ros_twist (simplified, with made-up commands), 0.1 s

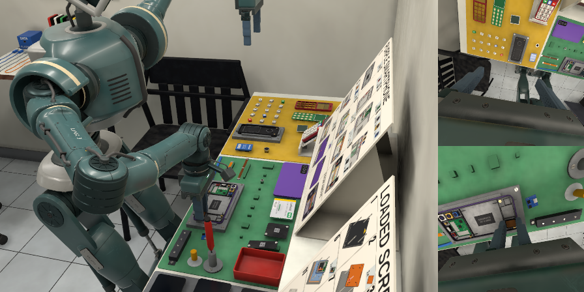R 344 -146 32, 0 -1 -100, -1 -100 1, 21. L 365 337 320, 0 0 -100, 0 -100 0, 110. Base. Camera 698 -992 759, -28 81 -51, 95 29 -7

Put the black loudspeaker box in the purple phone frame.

right_twist: {linear: {x: 0.000, y: 0.000, z: 0.000}, angular: {x: 0.00, y: 0.00, z: 0.00}}
right_gripper: {position: 0.036}
left_twist: {linear: {x: 0.000, y: 0.000, z: 0.000}, angular: {x: 0.00, y: 0.00, z: 0.00}}
left_gripper: {position: 0.110}
cmd_vel: {linear: {x: 0.000, y: 0.000}, angular: {z: 0.00}}
